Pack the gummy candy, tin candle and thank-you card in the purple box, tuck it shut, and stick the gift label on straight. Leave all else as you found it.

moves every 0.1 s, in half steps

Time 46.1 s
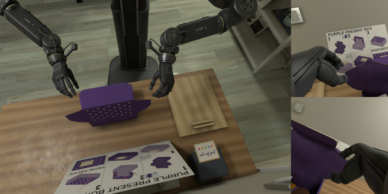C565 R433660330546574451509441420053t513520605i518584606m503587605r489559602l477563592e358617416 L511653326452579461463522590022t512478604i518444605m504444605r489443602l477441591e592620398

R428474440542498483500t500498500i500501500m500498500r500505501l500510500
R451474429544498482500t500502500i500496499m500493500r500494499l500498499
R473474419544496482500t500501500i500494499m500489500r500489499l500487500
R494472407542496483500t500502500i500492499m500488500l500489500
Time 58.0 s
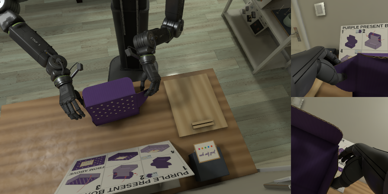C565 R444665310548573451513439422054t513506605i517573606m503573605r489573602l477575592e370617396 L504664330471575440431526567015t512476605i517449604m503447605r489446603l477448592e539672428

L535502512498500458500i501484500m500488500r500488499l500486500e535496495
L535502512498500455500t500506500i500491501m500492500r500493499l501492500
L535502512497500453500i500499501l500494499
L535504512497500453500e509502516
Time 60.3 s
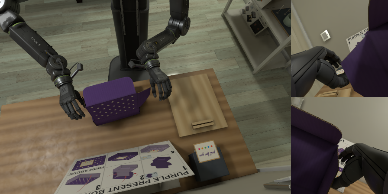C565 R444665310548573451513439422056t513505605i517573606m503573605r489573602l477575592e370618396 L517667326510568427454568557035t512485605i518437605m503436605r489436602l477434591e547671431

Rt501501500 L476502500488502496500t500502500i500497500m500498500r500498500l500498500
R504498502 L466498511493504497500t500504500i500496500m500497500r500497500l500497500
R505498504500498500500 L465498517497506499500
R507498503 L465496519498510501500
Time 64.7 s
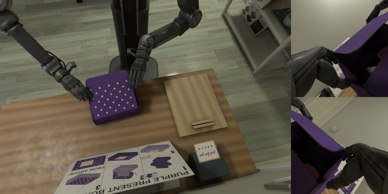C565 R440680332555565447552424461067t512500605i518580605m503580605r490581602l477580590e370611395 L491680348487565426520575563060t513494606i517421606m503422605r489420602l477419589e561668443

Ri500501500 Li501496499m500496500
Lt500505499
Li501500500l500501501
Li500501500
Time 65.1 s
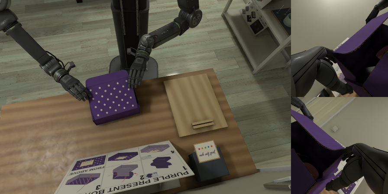C565 R439680332555565448553425462070t513498605i518581605m503580605r489581602l477581590e370610394 L490680349487566426521575563070t512502604i518419605m503419605r489419602l477419589e561668442

Ri499499500 Ll500501500
R501500502 L503500501l500499500
Ri500499500
R500500500
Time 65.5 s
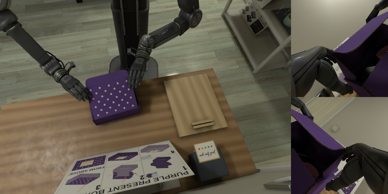C565 R439680332555565448553425462070t513498605i518581605m503580605r489581602l477581590e370610394 L491680349487566426521575563070t512502604i518419605m503419605r489419602l477419589e561668442

hold
hold
hold
R497456509508506504500t500503500m500496500r500496500l500496502e469478533
R495416518515514507500t500509500m500490500r500490500l500495502e440464572
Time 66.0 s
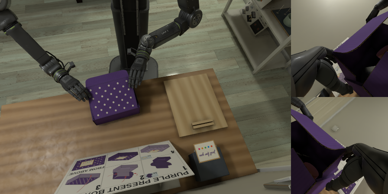C565 R439679332554566448554426460069t513499605i518581605m503580605r489580602l477580590e369609395 L491680348487566426521575563070t512502604i518419605m503419605r489419602l476418589e561668442

R512396538520518508500t500503500i500497500m500499500r500494500e432472595
R534408557520516508500t500514500i500490501m500498500r500496500l499497501
R564438568520514508500t500502500i500496500m500496500r500498500l500496500
R585466568520514508500t500502500i500496500m500495500r500497500l500497500 L502500499
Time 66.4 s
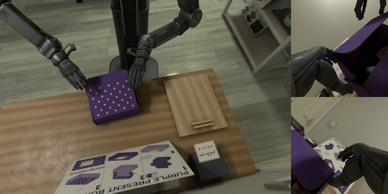C565 R443663340544575451552434446052t513510605i518574606m503574605r489573602l477573592e360604408 L491680349487566426521575563070t512502604i518419605m503419605r489419602l476418589e561668442

R595496561521514510500t500499500i500498500m500496500r500497500l500499499e529504451
R591518552521514510500i500496500l499501499e541516436
R569534533518510509500i499500500l499502499
R545540516513506505500t501513498i500494499m500496499l499503498
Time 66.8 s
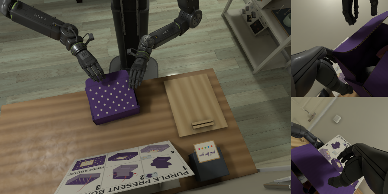C565 R458665349537583457550444434050t513508605i518571606m503570605r489570602l478569593e366606398 L491680348487566426520575563070t512502604i518419605m503419605r489419602l476418589e561668442

R525542495508504504500t500500499i500499500m500499500l499505498
R515540483507502503500t500505500i500496500m500498500l499503498
R511538473508500504500t499493500i500501500m500502500l499503499
R512534468509500503500t499495500l499502499
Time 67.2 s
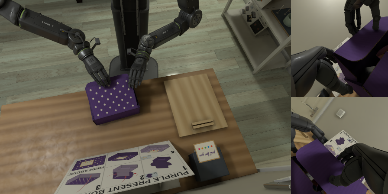C565 R461672347534586461550449430044t513512605i518569605m503568605r489570602l478569593e371609393 L491680348487566426521575563070t512502604i518420605m503419605r489419602l476418589e561668442

R511530466511500505500t499494500l499503499
R510526472509500503500e525498473
R504526488501500502500
R501526504493500497500
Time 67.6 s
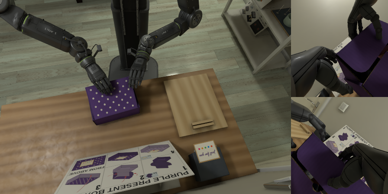C565 R463677342532588466551453428051t513506604i518570605m503570605r489570602l477569593e375610389 L491680348487566426520575563070t512502604i518420605m503419605r489419602l476418589e561668442

R497520509t500501500i500499500r500498500l499505498
Rt500507500i500497500m500499500r500494500l499499498
R499502503497500499500t500509500i500495500m500498500l499497498
hold
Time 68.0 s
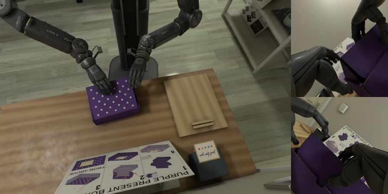C565 R463680343534587463550450429049t513508605i518570605m503570605r489566602l477567592e374614390 L491680348487566426521575563070t512502604i518420605m503419605r489419602l476418589e561668442

Ri500494500m500498500r500498500l500498499
Rt500506500m500497500r500497500l500498500
hold
Rt500504500
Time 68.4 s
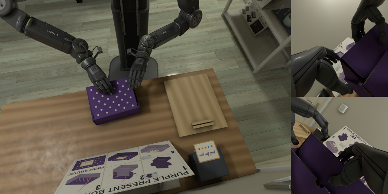C565 R463680343534586463550450429044t513511605i518568605m503568605r489564603l477565591e374614390 L491680348487566426521575563070t512502604i518420605m503419605r489419602l476418589e561668442

Rt500502500i500497500m500499500l500499500
Rt500501500
R497502509512500504500i500499500m501500500r500499500
R494504519526500509500t500501500i500501500m500501500r500501500l500501500 L502498503
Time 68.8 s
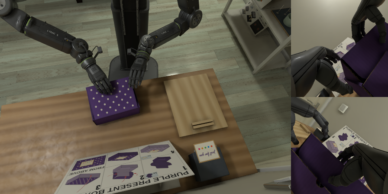C565 R462680343533587464551452429045t513511605i518568606m503567605r489563603l477564591e374613390 L491680348487566426521575563070t512502604i518420605m503419605r489419602l476418589e561668442

R491508526535500512500t500499500l500502500 L529484517504498499500
R490512528538500513500t500498500i500502500m499502500r500502500l500503500e509456482 L566468532507496500500t500497500i500503500m500502500r500502500
R491520523535500512500t500497500i500503500m500502500r500503500l500503500e512466482 L594460538510494500500t500491500i500508500m500507500r500508500l500504502
R495530518531500510500t500494500i500505500m500504500r500505500l500505500e515482483 L608462533510494500500t500487500i500513500m500512500r500513500l500509503
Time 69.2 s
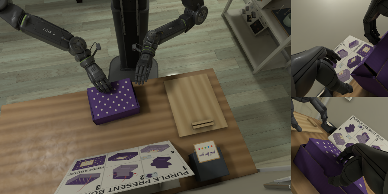C565 R460683348527595484553471420049t513509605i518571606m503571605r489567603l477567591e375606387 L500676353488568428519573566064t512499604i518423605m503422605r489422602l476419589e570664446

R498534511523500509500t500491500i500508500m500509500r501510500l500512499e516496484 L614470514512492499500t500487500i500513500m500512500r500512500l500509502
R499534506516500506500i500506500m501509500r500512499e515512490 L617480497512492499500t500488500i500513500m500512500r500512500l500511501
R499524503m501508500r500508499l501506499 L620488483512492499500t500489500i500511500m500512500r500512500l500512500
R499510503t499499500i500499500m501501500r500499500l500497501 L620492473512492499500t500491500i500505500m500507500r500505500l500512500
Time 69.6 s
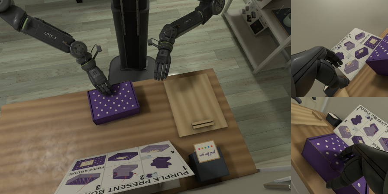C565 R460688349523597495554483418065t513501605i518578606m503579605r490578602l477578590e377607386 L520672353491573433516568572033t512483604i518439605m503437605r489438602l476434592e587651448

R498476504t499502500i500496500m500495501r500495500l500496501 L616496464512492499500t500498500i500504500m500505500r500505500l500504500e571420483
R497442502501496502500m500494501r500495500l500496501 L611500453512492499500t500498500m500503500l500504500e558428475
R493432493498486504500i500496500m500495500r500495500l500495500e488440503 L600504441512492499500t500498500i500502500m500502500e542442466
R487450485495474506500t500502500i500496500m500495500r500495500l500495500e494444502 L593506431511492502500t500501500l501501500e529456461
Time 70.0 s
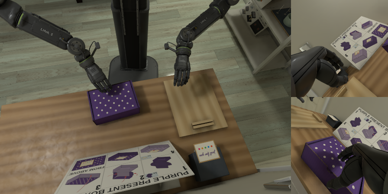C565 R459681349522597495557483419059t512503605i518574606m504575606r490573602l477573592e376601386 L540672346493578438513562577024t512479604i518443605m504443605r489443602l476441592e598638444

R483472475493466507500i500496500m500495500r500495500l500495500e505450494 L584510421511490502500t500498500i500501500m500501500l501501500e515472451
R482482471492462510500i500496500m500495500r500495500l500495500e517448486 L579514410512490499500t500499500
R481486469491460511500t500502500i500496500m500495500r500495500l500495500e522446483 L573516401512492499500
R480488468491460511500i500496500m500495500r500495500l500495500e528450481 L571516398512492499500
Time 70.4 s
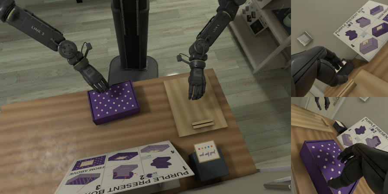C565 R456677344518598495574483434052t512504605i518569606m504569605r490566602l477566592e378592385 L554675330496583444509556582022t512478604i518444605m504444605r489443602l477442592e600634435

R480490468491458511500t500502500i500495500m500495500r500495500l500495500 L569516399512492499500i500499500
R481490469492460510500i500495500m500495500r500495500l500495500 L569516399512492499500
R481488469492460510500t500502500i500495500m500495500r500495500l500495500 L569516399512492499500
R479488469491460511500t500503500i500494500m500495500r500495500l500495500 L566516401512494499500
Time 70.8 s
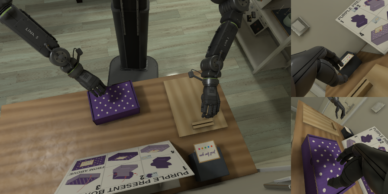C565 R453676338513599494589485456044t512506605i518563606m504563606r490560602l477560592e383585382 L567679312498587450505550586022t512478604i518443605m504444605r489443602l477442592e597633421

R480488468491460511500i500494500m500495500r500495500l500495500 L548512428507494500500
R479490469491460511500t500504500i500494500m500494500r500495500l500495500 L524504461
R480488470491460511500t500504500i500494500m500494500r500495500l500495500e526494485
R480488470491460511500t500505500i500494500m500494500r500495500l500495500e518506488
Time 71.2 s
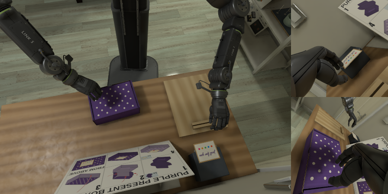C565 R449674332509599491597490480033t512510605i518556606m504556606r490554602l477553592e388581379 L574681302498588453502547588022t512478604i518443605m504444605r489443602l477442592e595632413

R482488471491460511500t500507500i500494500m500494500r500495500l500495500e514516488
R480492470493462512500t500508500i500494500m500494500r500495500l500495500e514518488
R484494477494472509500t500508500i500493500m500494500r500495500l500495500 L498498501
Rt500508499i500493499m500494499r500495500l500495500
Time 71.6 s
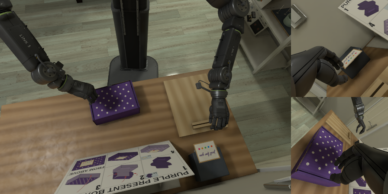C565 R446672327505599488600496503017t512519605i518548606m504549606r490548602l477547592e390583377 L574681302499588453502547588022t512478604i518443605m504444605r489443602l477442592e595632413

Rt500508499i500493499m500494499r500495500
Rt500507500m500495500r500496500
R499498503500500500500t500505500
R499498503t500505500
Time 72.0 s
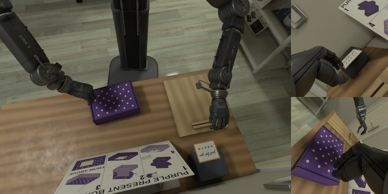C565 R446672326504599487600496505003t513527605i518542605m504542605r490543602l477544592e390583377 L574681303499588453502547588022t512478604i518443605m504444605r489443602l477442592e595632413

Rt500506500
Rt500506500
Rt500506500 L497498502
R497498502t500503499 L495496503
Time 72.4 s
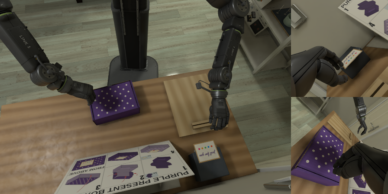C565 R446672326504599487600497505000t512533605i518542605m504542606r490542602l477544592e390583377 L574681302499588453503547588022t512478604i518443605m504444605r489443602l477442592e595632413

Rt501507498i499497499m500498499
R497498502t501511495i499493497m500497498 L496498505
Rt502514495i499492497m500496498 L498498504
Rt501504499i500497499m500499500
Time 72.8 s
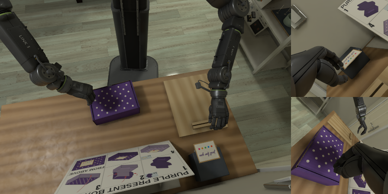C565 R446672326504599487600496505000t512536604i518542605m504541605r490542602l477544592e390583377 L573680303499588453502547588022t512478604i518443605m504444605r489443602l477442592e595632413

hold
L497500499496502501500
Rt501503499 L496506491483502500500
L494514485470502502500
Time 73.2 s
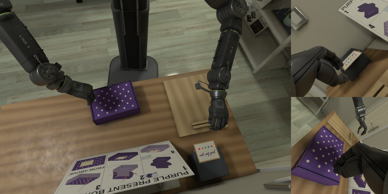C565 R446672326504599487600496505000t512535604i518542605m504541605r490542602l477544592e390583377 L573681301498585448503552585022t512478604i518443605m504444605r489443602l477442592e594634414

L496520481461500503500
L501524480458498502500
L505528482457498501500
L504532485458498499500
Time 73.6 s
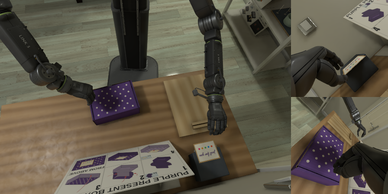C565 R446672326504599487600496505000t512534604i518542605m504541605r490542602l477544592e390583377 L573684296497569428503572569022t512478604i518443605m504444605r489443602l477442592e579653417

L500532483464498500500
L497528478470498502500
L495518472478498500500
L494510470486498500500
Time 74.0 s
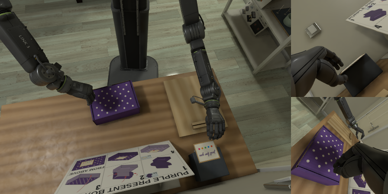C565 R446672326504599487600496505000t512534604i518542605m504541605r490542602l477544592e390583377 L573688291497556417503583556022t512478604i518443605m504444605r489443602l477442592e560661410

L495502467
L496498469
L498496479
L499496491
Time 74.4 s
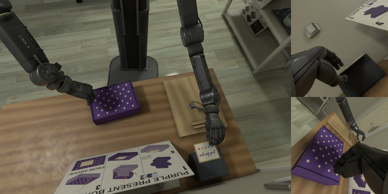C565 R446672326504599487600496505000t512534604i518542605m504541605r490542602l477544592e390583377 L572688286497555416502584554022t512478604i518443605m504444605r489443602l477442592e557658402

hold
Lt500496500i500504500m500504500r500504500l500504500
Lt500495500i500505500m500505500r500505500l500505500
Lm500505500r500505500l500505500
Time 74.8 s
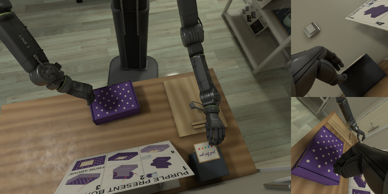C565 R446672326504599487600496505000t512534604i518542605m504541605r490542602l477544592e390583377 L572688286497555416502584555015t513474604i518447605m504447605r489447602l477446592e557658402

Lt500496500i500505500m500505500r500505500l500505500
Lt500496500i500505500m500505500r500505500l500505500
Lt500496500i500505500m500505500r500505500l500506500
L499498503t500496500i500505500m500505500r500505500l500506500
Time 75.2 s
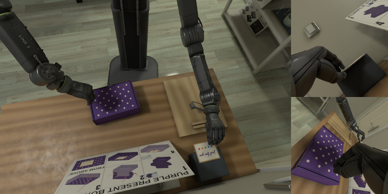C565 R446672326504599487600496505000t512534604i518542605m504541605r490542602l477544592e390583377 L572688286497555416502584555005t513470605i518452605m504453606r489453602l477452592e557658402

Lt500495500i500505500m500505500r500505500l500505500
Lt500495500i500505500m500504500r500505500
Lt500494500i500503500m500500499
Lt501490497i499506498m500504498r500505500l500505500
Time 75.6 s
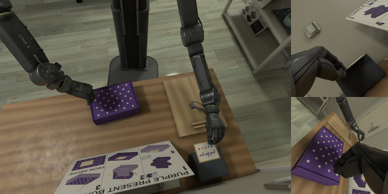C565 R446672326504599487600496505000t512534604i518542605m504541605r490542602l477544592e390583377 L572688286497555416502584555001t512468606i518455606m503455606r489458602l477456592e557658402

Lt503478490i499512494m500508496
Lt504469482i498519490m501511495
Lt504471482i498520489m501511494r502506497
Lt504471483i497521490m501512494r502507497
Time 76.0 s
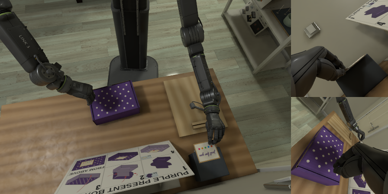C565 R446672326504599487600496505000t512534604i518542605m504541605r490542602l477544592e390583377 L572688286497554416502584554000t513463603i518455606m503456606r490462602l477460592e557658402

Lr501505498
Li498522489r500501499
Lr500498501
Lm501512493
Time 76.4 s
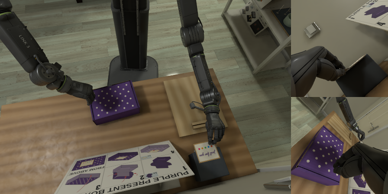C565 R446672326504599487600496505000t512534604i518542605m504541605r490542602l477544592e390583377 L572687286497554416502584554000t513464604i517455606m503456606r490464601l477460592e557658402

hold
L498500501
L496492498
L495480496
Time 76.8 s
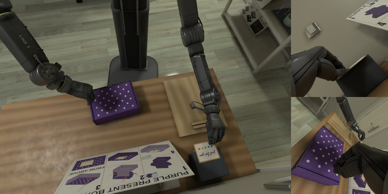C565 R446672326504599487600496505000t512534604i518542605m504541605r490542602l477544592e390583377 L572687286497554416502584554000t513463604i517456606m506456605r490464601l477460592e557658402

L492470491
L490464490
L488456486
L484448484
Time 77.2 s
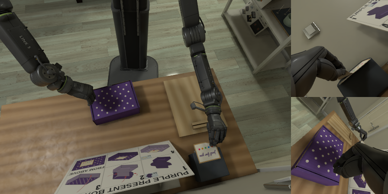C565 R446672326504599487600497505000t512534604i518542605m504541605r490542602l477544592e390583377 L572682283498555417502583555000t514463603i517456606m506457605r491465601l477460592e558658403

L480436478m498511494r499496502
L479442480
L480434482
R501500502 L482436488
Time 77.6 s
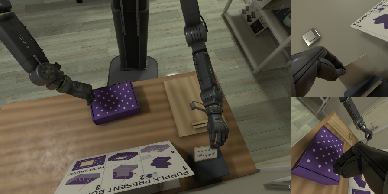C565 R446672326504599487600496505000t512534604i518542605m504541605r490542602l477544592e390583377 L568671279497555416502584555000t513463603i517456606m504456606r490464601l477460592e560656401

L488454496t503473485r500499500
hold
hold
hold
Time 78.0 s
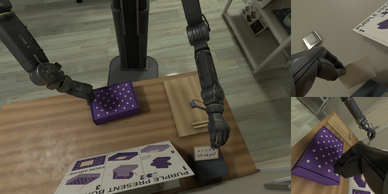C565 R446672326504599487600496505000t512534604i518542605m504541605r490542602l477544592e390583377 L567667279497555416502584555000t513463603i517456606m504456606r490464601l477460592e563655402

Lt503474485m501513493r499498501
Lt503477487i499518491m501512493r499497502
Lt502481491i499516493m501511494e484506494
Lt502484493i499514494m503509495
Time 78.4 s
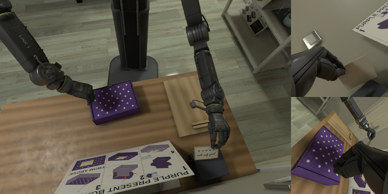C565 R446672326504599487600496505000t512534604i518542605m504541605r490542602l477544592e390583377 L567667279497555416502584555000t513463603i518456606m501456606r490463601l477460592e562655402

Lt501486494i499513494e474508494
Lt500487494
L488498528498498501500t500487495i497512495e483522524
L469496568498496504500t500488495i501513494m500509495e504538570
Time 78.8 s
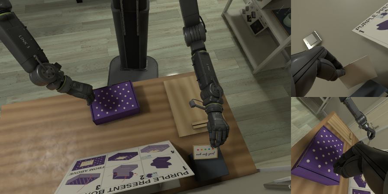C565 R446672326504599487600496505000t512534604i518542605m504541605r490542602l477544592e390583377 L565667281497555416502584555000t513464604i515456605m504456606r490462602l477460592e559657403

L452494603497494507500t500488495
L444492621496494508500t500488495i500511495
L441492626494494509500i495504498m501508495r501502499
L439494624494494509500
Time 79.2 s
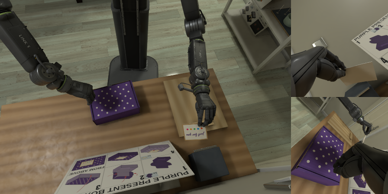C565 R446672327504599487600496505000t512534604i518542605m504541605r490542602l477544592e390583377 L556666302498553415495585553000t512466604i519458605m503456606r490462602l477460592e564664423

L439494620496494508500t502486495i497506498m501508496
L438496615496494508500t501487495i498509496r500499500
L432496610496494508500
L426496601496494508500
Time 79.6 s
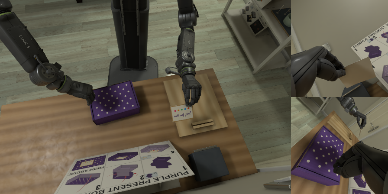C565 R446672326504599487600496505000t512534604i518542605m504541605r490542602l477544592e390583377 L545665321499551414489586550000t513465604i517457605m503456606r490463601l477460592e558669442

L416498589496494508500e420516581
L404500576496494508500e432508564
L394502561496494508500e452504543
L384502550496494508500e472502519
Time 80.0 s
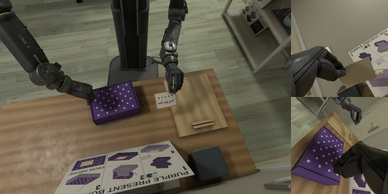C565 R445672326504599487600496505000t512534604i518542605m504541605r490542602l477544592e390583377 L528665334501549413483586548000t513465604i516457605m503456606r490463601l477460592e546671455

L377504543496496508500t500488495m501508495r499498501e486504497
L373504538496496508500e493506478
L372506532496496508500e489508459
L370506526497494509500e479508441
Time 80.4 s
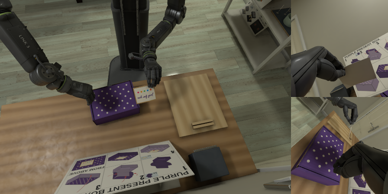C565 R446672326504599487600496505000t512534604i518542605m504541605r490542602l477544592e390583377 L506666340502546411477586545000t512465604i516457605m504456606r490463601l477460592e544672453

L369512514498494508500e468508425
L371516503497496507500e445508424
L372518491497496507500e419504432
L373518481497496507500e403498436
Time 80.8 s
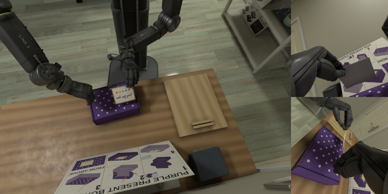C565 R445672326504599487600496505000t512534604i518542605m504541605r490542602l477544592e390583377 L483669340503544410472586542000t512465604i516457605m504456606r490462601l477460592e535673440

L400512481497496507500e419492446
L443506491e455494466
hold
hold
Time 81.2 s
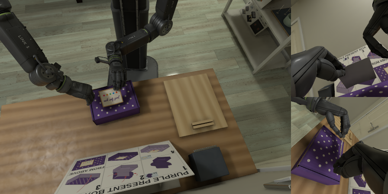C565 R445672326504599487600496505000t512534604i518542605m504541605r490542602l477544592e390583377 L472670338504544410469586540000t512465604i516457605m504456606r490462601l477460592e524672433

hold
hold
hold
hold
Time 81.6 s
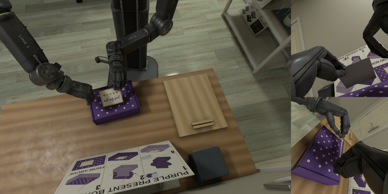C565 R445672326504599487600496505000t512534604i518542605m504541605r490542602l477544592e390583377 L472670338503544410469586541000t512465604i516457605m504456606r490462601l477460592e524673433

L504502499
hold
hold
hold
L502502503
